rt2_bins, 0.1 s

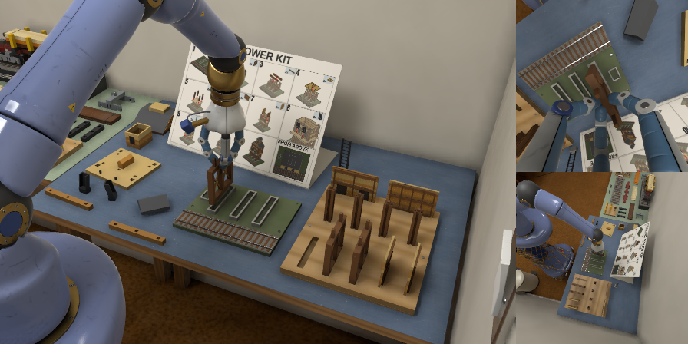R 620 -1 107, 1 7 -100, 84 54 5, 9, tips 0 -10 145, 16 9 147, -8 2 145. Base. Camera -232 -472 733, 76 34 -56, 42 -91 1

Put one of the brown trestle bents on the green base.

0 128 128 126 128 130 127 255 128 128 128 128 128 128 128 128 128 128 128 128
